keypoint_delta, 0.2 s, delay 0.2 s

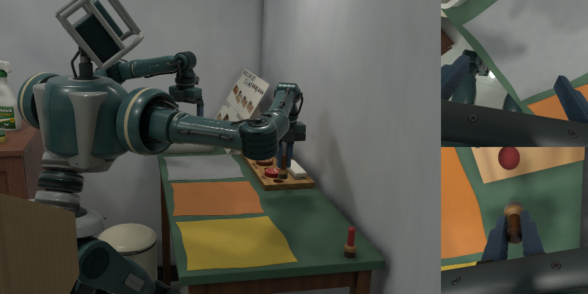R 192 481 1428, 0 100 1, 98 0 17, 17. L -116 429 1710, 0 100 0, 82 0 -57, 110. Base. Camera 584, 0 29 96, 100 -1 0

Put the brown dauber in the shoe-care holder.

R490500586505500502496499501 L500500500500500500500500500 B500500500
